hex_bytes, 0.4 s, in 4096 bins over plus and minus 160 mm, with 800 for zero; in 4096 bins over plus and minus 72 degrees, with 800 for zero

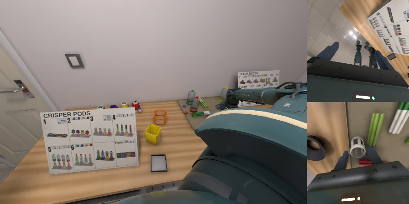R 507 509 520, 19 98 7, -40 1 92, 58. L -469 186 92, 0 100 0, 75 0 66, 110. Base. Head -41 36. Camera 571, 0 58 81, 100 0 0

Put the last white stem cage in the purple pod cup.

800800800800800800A7B800800800800800800000800800800800800
